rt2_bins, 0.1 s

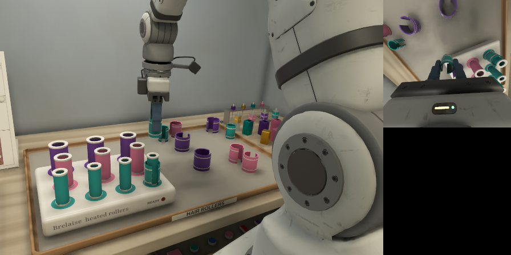R 538 -114 127, 1 0 -100, -87 49 -1, 31. Camera -19 276 376, 69 -63 -35, -66 -75 7

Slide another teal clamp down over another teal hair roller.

0 122 136 134 128 128 161 206
